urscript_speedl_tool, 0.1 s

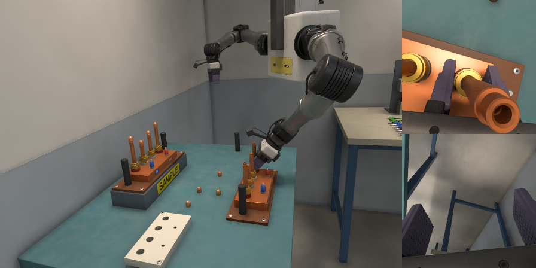R 61 197 1635, 0 100 0, -19 0 98, 94. L 172 446 985, -63 77 14, 21 0 98, 31. Base. Camera 519, -2 30 95, 100 8 0

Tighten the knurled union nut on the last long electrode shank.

speedl(in_tool([0.000, 0.000, 0.000, 0.00, 0.00, 0.00]), a=5) # right
rq_move(0) # right
speedl(in_tool([0.003, -0.003, -0.008, -0.47, -0.01, 0.57]), a=5) # left
rq_move(198) # left
set_base([0.000, 0.000, 0.00])
